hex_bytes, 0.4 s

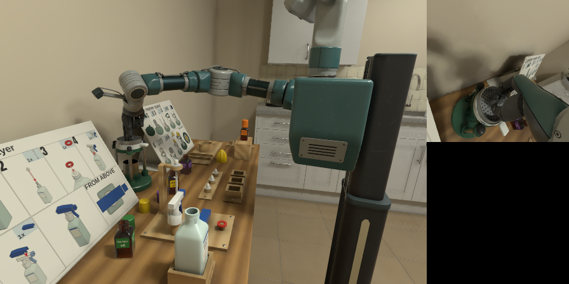R -298 233 861, -3 100 3, -34 -4 94, 7, tips 14 35 124, 25 57 125, 6 56 125, -10 43 56, -22 42 51. Base. Camera 420, 1 27 96, 100 -3 0

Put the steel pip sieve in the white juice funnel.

7FC7F5853800800800FFF800800800800800800800800800800800800800800800800800800
